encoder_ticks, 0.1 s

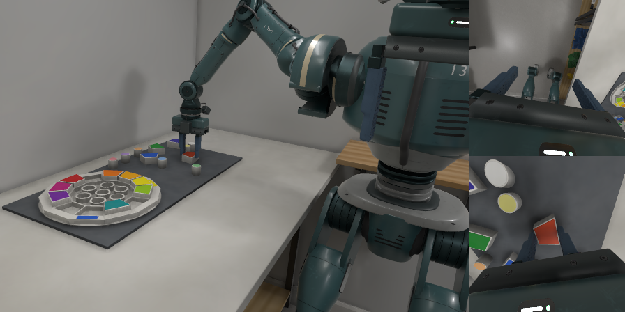R joints 44 132 -117 93 140 -36 92, -53 -649 817, 0 2 -100, -23 97 1, 41. L joints 122 16 -99 75 -60 98 -121, 478 51 1126, 0 0 -100, 0 -100 0, 110. Torso joints 352. Base. Camera 874 62 1215, -82 -48 -32, -52 85 7
2549,3554,716,3111,3641,1638,3094,41,3435,2229,917,2904,1362,3159,668,110,352,0,0,2048

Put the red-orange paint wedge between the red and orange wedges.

2525,3588,759,3127,3637,1605,3085,32,3435,2229,917,2904,1362,3159,668,110,352,0,0,2048
